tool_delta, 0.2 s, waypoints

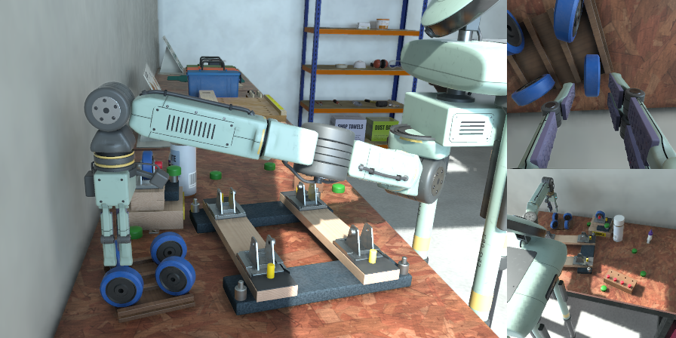R -217 392 744, 0 100 0, 9 0 -100, 41. Base. Camera 513, 1 31 95, 100 -3 0

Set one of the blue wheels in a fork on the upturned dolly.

R499501513500500500500 B500500500
